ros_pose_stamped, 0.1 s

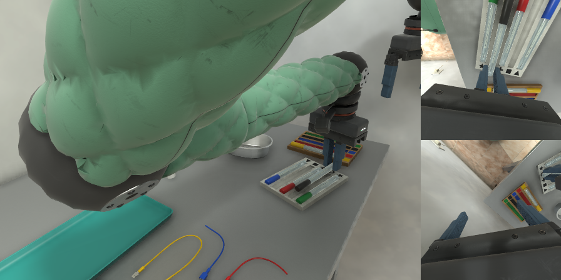R 613 -183 179, 0 0 -100, 0 100 0, 110. L 592 20 38, 1 -5 -100, 96 29 0, 13. Camera 132 458 405, 85 -27 -45, -33 -94 -6
right_pose: {position: {x: 0.6129, y: -0.1834, z: 0.1794}, orientation: {x: 0.000, y: 1.000, z: 0.001, w: 0.001}}
right_gripper: {position: 0.1100}
left_pose: {position: {x: 0.5923, y: 0.0202, z: 0.0382}, orientation: {x: 0.598, y: 0.801, z: -0.016, w: 0.020}}
left_gripper: {position: 0.0129}

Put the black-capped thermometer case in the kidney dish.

right_pose: {position: {x: 0.6130, y: -0.1834, z: 0.1793}, orientation: {x: 0.000, y: 1.000, z: 0.000, w: 0.000}}
left_pose: {position: {x: 0.5943, y: 0.0211, z: 0.0603}, orientation: {x: 0.615, y: 0.788, z: -0.015, w: 0.020}}
left_gripper: {position: 0.0080}
